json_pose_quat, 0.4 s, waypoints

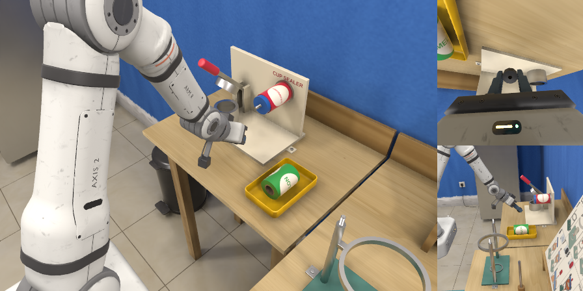R 574 200 88, 63 20 -75, -41 91 -10, 31. Base. Camera 101 -325 697, 46 59 -67, 75 -66 -6
{"arm": {"position": [0.574, 0.200, 0.088], "rotation": [0.351, -0.215, 0.911, 0.025], "gripper": 0.031}, "base": [0.000, 0.000, 0.000]}

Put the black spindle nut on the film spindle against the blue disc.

{"arm": {"position": [0.582, 0.200, 0.118], "rotation": [0.513, -0.323, 0.786, -0.122], "gripper": 0.000}}
